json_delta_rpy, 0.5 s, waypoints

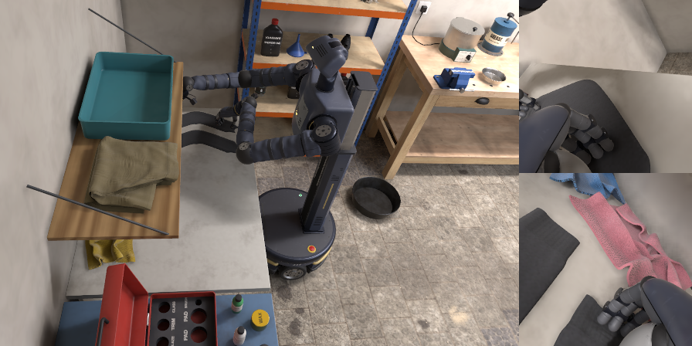R 705 -200 816, 1 -1 -100, 87 49 0, 39, tips 15 19 124, 21 73 126, 4 73 125, -13 74 122, -27 77 109. L 418 -210 817, 4 -2 -100, -84 54 -4, 40, tips 14 -18 125, 21 -73 126, 4 -73 125, -13 -74 122, -28 -75 109. Base. Camera 598 1382 2204, -17 -66 -73, -99 10 13

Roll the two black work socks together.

{"right": {"position": {"x": -6.4, "y": -3.4, "z": -6.0}, "rotation": {"roll": 0.0, "pitch": 0.0, "yaw": -0.5}, "grip": 0.24, "thumb": {"thumb_x": -0.1, "thumb_y": 7.5, "thumb_z": 0.0}, "index": {"index_x": 0.0, "index_y": -11.3, "index_z": -0.1}, "middle": {"middle_x": 0.0, "middle_y": -9.2, "middle_z": 0.0}, "ring": {"ring_x": 0.0, "ring_y": -9.3, "ring_z": 0.0}, "little": {"little_x": -0.1, "little_y": -7.4, "little_z": 0.0}}, "left": {"position": {"x": 7.8, "y": -2.8, "z": -4.0}, "rotation": {"roll": 0.0, "pitch": -0.2, "yaw": 0.1}, "grip": 0.25, "thumb": {"thumb_x": 1.3, "thumb_y": -7.8, "thumb_z": 0.1}, "index": {"index_x": 0.0, "index_y": 10.2, "index_z": 0.0}, "middle": {"middle_x": 0.0, "middle_y": 9.3, "middle_z": 0.0}, "ring": {"ring_x": 0.0, "ring_y": 10.1, "ring_z": -0.7}, "little": {"little_x": 0.9, "little_y": 9.6, "little_z": 0.0}}}
